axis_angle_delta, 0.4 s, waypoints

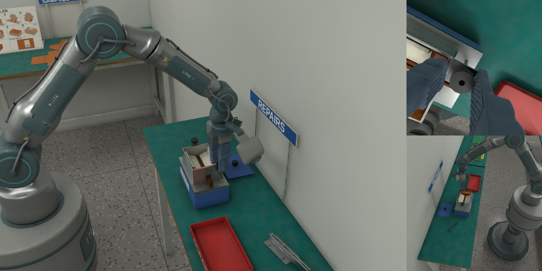R 601 87 154, 0 0 -100, 37 -93 0, 31. Base. Camera 438 -901 898, 9 84 -53, 99 -13 -3

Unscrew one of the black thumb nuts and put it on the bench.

position: 0.0 0.0 0.0; rotation: -0.09 0.04 0.99 1.2; gripper: 2.1
